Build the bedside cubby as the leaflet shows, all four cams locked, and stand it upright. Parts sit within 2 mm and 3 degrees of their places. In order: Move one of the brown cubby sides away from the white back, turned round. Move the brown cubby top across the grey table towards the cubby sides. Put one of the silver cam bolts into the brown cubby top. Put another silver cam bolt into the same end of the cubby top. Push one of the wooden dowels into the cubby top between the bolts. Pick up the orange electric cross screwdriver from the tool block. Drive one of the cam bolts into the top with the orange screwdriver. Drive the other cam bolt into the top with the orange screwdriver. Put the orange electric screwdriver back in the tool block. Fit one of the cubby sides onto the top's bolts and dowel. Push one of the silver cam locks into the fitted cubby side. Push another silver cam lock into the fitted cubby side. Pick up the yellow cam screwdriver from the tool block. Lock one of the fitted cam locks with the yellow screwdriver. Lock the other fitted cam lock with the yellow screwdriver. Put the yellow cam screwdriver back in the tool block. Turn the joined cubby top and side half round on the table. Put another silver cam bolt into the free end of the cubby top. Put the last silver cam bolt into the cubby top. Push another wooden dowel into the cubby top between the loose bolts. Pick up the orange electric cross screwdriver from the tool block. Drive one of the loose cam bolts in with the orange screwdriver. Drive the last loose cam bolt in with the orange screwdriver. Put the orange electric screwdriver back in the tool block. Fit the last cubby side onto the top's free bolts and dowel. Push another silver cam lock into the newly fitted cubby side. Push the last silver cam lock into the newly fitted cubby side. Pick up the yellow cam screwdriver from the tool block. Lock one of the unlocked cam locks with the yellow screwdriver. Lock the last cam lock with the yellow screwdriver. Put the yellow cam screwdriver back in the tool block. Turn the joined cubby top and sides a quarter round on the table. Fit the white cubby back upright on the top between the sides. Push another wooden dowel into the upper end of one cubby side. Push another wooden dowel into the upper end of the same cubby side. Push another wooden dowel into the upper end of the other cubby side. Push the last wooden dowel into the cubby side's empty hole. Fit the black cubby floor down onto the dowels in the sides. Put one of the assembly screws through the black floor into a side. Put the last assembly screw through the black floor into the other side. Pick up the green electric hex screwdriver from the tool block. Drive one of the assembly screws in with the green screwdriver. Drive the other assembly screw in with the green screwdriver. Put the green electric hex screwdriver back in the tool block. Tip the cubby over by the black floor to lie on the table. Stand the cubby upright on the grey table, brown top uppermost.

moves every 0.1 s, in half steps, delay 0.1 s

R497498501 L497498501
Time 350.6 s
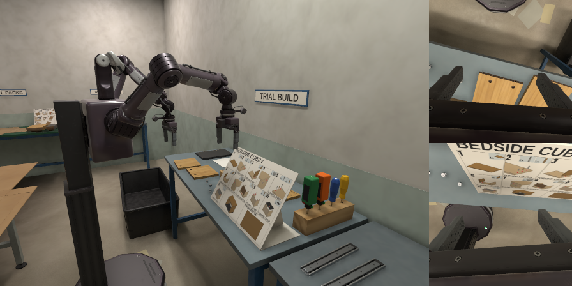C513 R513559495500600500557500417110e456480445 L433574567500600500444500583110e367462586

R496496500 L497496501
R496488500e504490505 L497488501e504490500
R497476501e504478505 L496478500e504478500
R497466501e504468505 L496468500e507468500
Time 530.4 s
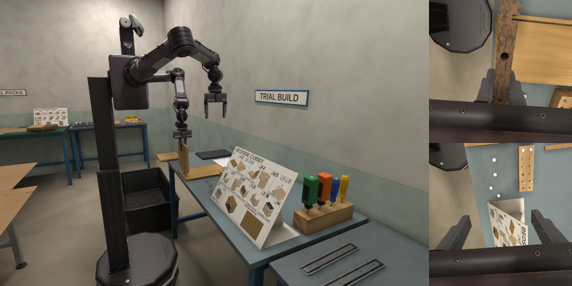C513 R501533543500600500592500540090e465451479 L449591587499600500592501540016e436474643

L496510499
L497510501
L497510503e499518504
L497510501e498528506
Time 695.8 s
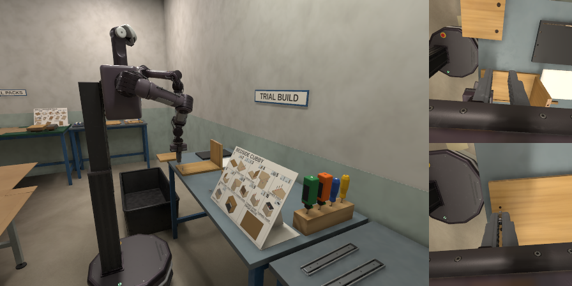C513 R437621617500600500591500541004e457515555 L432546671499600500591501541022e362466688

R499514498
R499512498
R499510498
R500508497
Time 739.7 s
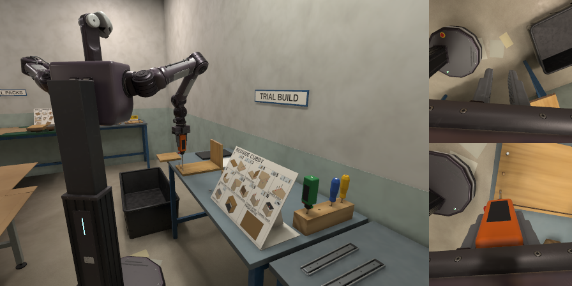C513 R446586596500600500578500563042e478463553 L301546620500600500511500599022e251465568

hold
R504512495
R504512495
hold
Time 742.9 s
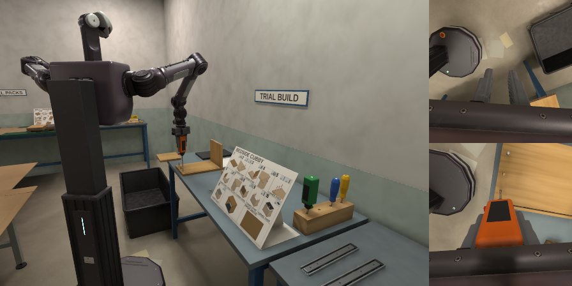C513 R446587596501600499577500564042e477464554 L301546620500600500511500599022e251465568

hold
R504520495
hold
hold
hold
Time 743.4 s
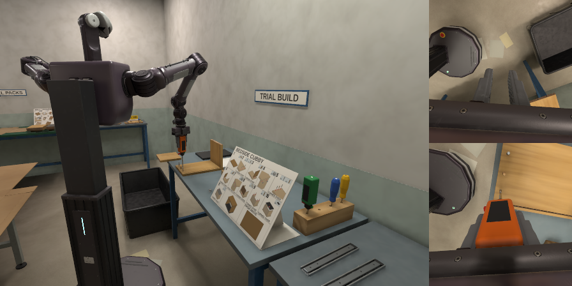C513 R446587596501600499577500564042e477464554 L301546620500600500511500599022e251465568

hold
R504510495
R504502495
R504492495
R502480496
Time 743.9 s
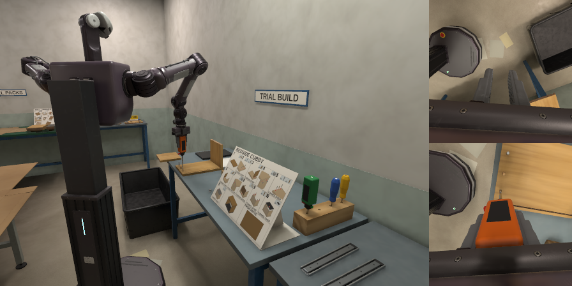C513 R446587596500600499578500563042e477464554 L301546620500600500511500599022e251465568

R501472494
R500470496
R498480497
hold
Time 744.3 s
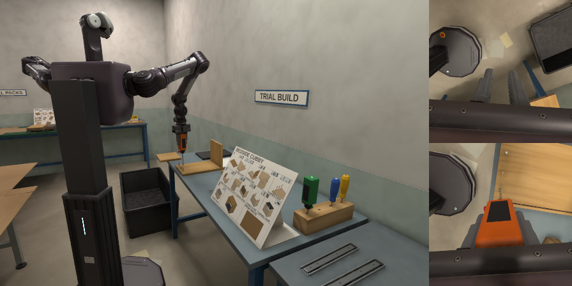C513 R447582596500600500578500562042e478462550 L301545620500600500511500599022e251465568

hold
hold
hold
hold
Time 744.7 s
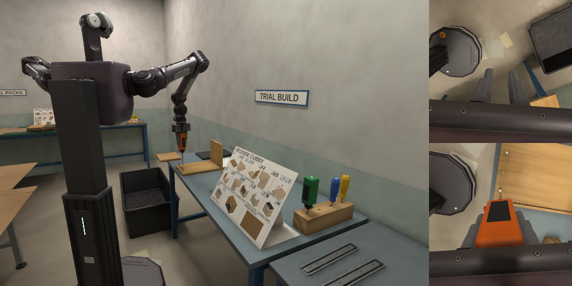C513 R447582596500600500578500562042e478462550 L301546620500600500511500599022e251465568

B502503503
B508512513
B516524526
B523535537
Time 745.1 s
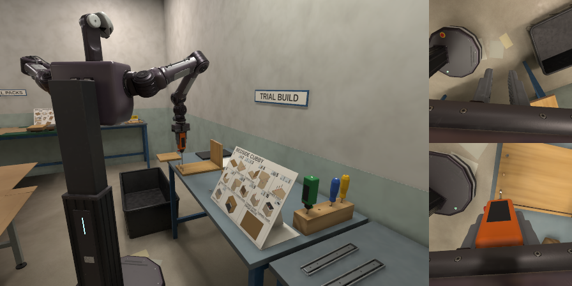C513 R444582598500600500577500564042e476462554 L299545620499600500510500600022e248465568

B529543545
B532548550
B531549551
B528545547
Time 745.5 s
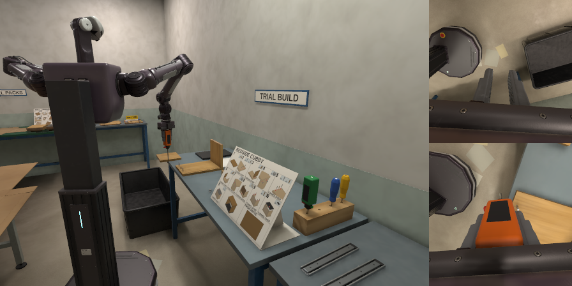C513 R412582623500600499568500573042e450462583 L265546626500600499496501600022e223466566

B524537540
B517526529
B509514516
hold
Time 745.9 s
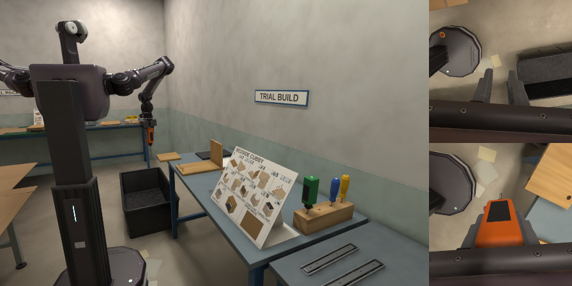C513 R380582640501600500558500581042e425462604 L234546624500600500484500599022e200465560

hold
hold
hold
hold
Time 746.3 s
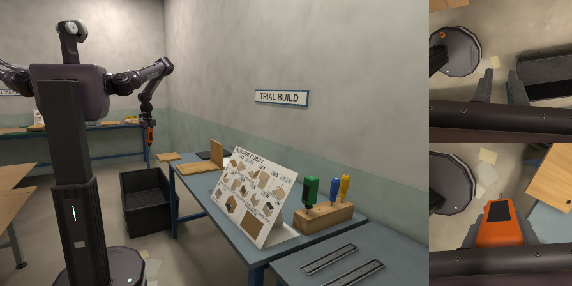C513 R381582640500600500558500581042e424462605 L235545624499600500483500599022e199465560

hold
hold
hold
hold
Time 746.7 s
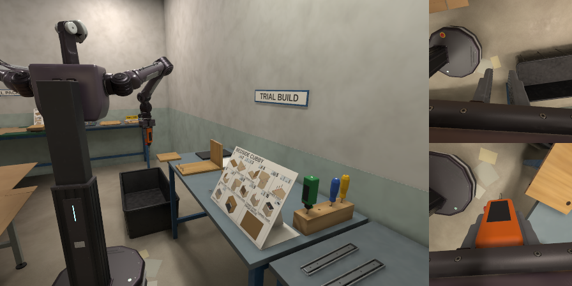C513 R379582641501600500558500582042e423462606 L233546624500600500483500599022e199465560

hold
R520494490
R539492483
R563488473
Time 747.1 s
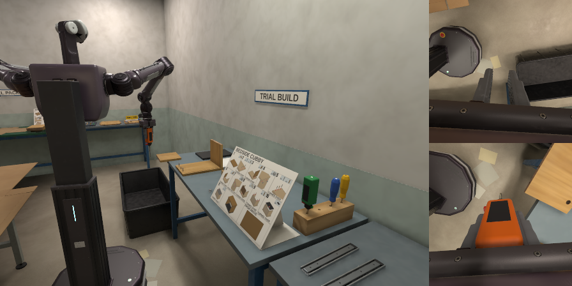C513 R382582640500600500558500582042e424462605 L234546624500600500483500599022e199465560

R581486464
R589486462
R591486461
R587488462e539506426
